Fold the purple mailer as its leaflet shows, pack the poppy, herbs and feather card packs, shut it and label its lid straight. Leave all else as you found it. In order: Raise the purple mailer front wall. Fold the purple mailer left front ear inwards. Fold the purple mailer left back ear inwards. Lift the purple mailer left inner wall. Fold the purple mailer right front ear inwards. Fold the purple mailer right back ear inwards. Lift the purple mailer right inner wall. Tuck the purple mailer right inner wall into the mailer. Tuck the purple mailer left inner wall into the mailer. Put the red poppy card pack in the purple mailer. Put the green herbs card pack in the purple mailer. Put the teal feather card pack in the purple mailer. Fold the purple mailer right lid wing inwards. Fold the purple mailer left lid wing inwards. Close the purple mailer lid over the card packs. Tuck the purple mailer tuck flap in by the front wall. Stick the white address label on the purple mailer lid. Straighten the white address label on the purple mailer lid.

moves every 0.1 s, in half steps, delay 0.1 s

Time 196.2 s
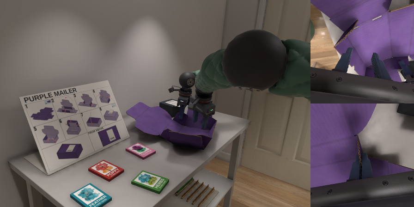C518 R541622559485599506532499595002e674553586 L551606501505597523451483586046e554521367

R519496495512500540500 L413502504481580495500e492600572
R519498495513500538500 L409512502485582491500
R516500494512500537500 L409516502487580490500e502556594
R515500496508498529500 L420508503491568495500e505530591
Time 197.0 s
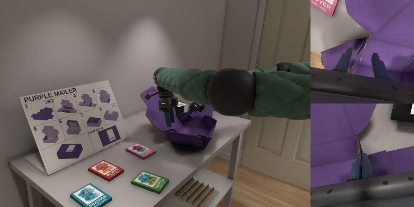C518 R545621558449585516531500595002e690557595 L523608502520598493532500595046e553536386

R502500499 L502506499
L507528496
L511548494
L511556494
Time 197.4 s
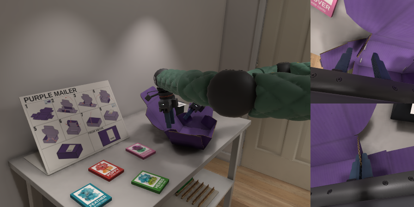C518 R545621558449585516531500595002e691557595 L524614502520598494532500595046e553539385

L512548498500498500460
L511524507498500501460
L509504514498500501460
L507496518500500500469
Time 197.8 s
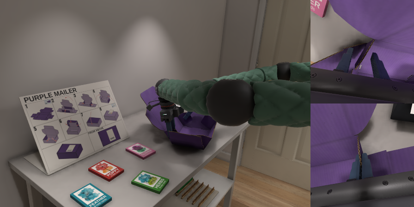C518 R545621558450585516531500595002e691557595 L526621503520598493532501595010e553542387

R503500500501500502538 L507496515
R503500503503502500500
hold
hold
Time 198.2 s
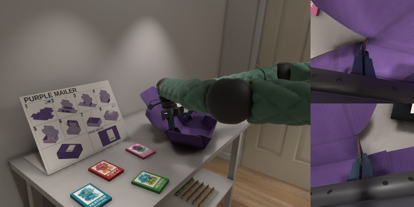C518 R546622558450585517532500595025e690557595 L526620505520598493532500595002e554542389

hold
hold
R512480498498502501460
R535442492496504501500e513480510
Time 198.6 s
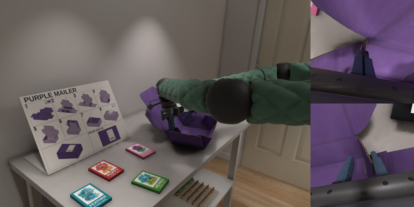C518 R546621558449585517532500595040e691557595 L526620505521598493532501595002e554542389

R555412494486514499530e528468518
R558410507469532497500
R552430522455548496500
R548442533444560494500
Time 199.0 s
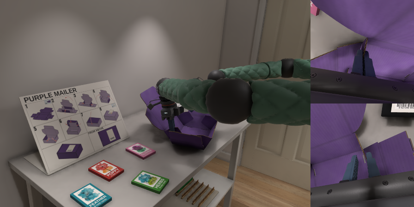C518 R556606558452587511547514587042e701551600 L526620505520598493532500595002e554542389

R555456538439564495540e547516516
R571476543439568495530e569522521
R588500541442568493500e582530521
R603518540443568490500e600534521
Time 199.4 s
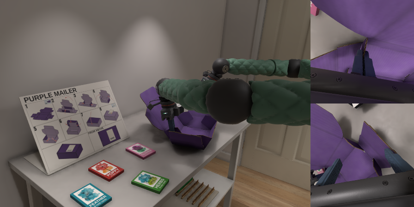C518 R569599567457590494581541542100e718555605 L526621505521598493532501595002e554542389

R604530536444566492500e601536516
R593538532450560492500e594530511
R565550519460548492500e564534502
R520570496475532495500e513540494
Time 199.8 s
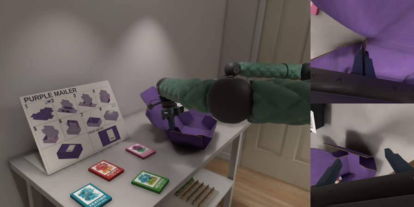C518 R590606575456587479590541483100e740560608 L527620505520598493532501595002e554543389

R485570479487514497500
R483542483
R495510494
hold
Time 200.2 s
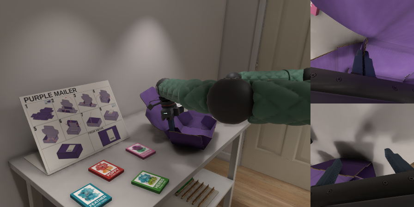C518 R589618573456586476588537470100e739565607 L526621505521597493532500595002e554543389

hold
hold
hold
R499496496 L499500496
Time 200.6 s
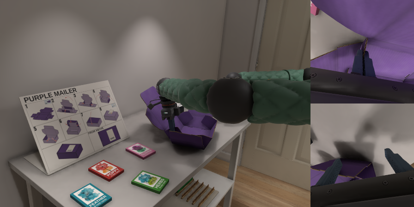C518 R589618573455586476588537471100e739565607 L527620505520598493532500595002e554543389

R499496496 L499498493
hold
hold
L502498499
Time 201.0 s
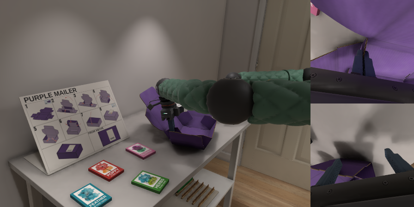C518 R589618573456586476588537471100e739565607 L526620504521598493531500595002e553543388

R500496497
R495492481501502504500
R489484458504502507500 L500498497
R485480440503500510500 L500500497500500503500
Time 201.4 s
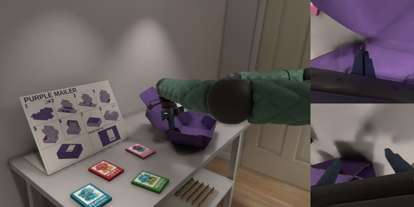C518 R588617570454585476587539470100e738565607 L526621505521598493531500595002e554543389

R482478437505500512500 L502506499497500503500
R484486436506500511500e467510494 L507508499500500513500
R482492434506498511500e462512492 L514510499504498527500
R481500430509498511500e461518490 L519512495509496536500
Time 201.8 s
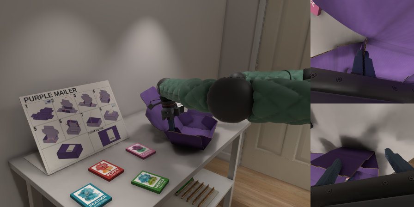C518 R585613558446582480583548471100e734566607 L527621505514599492530503595002e553540387

R481494436510502512500e464518491 L518514493510496538500
R488492450506502511500 L519514492510496538500
R495494475 L521516494509496536500
L521516493511496535500
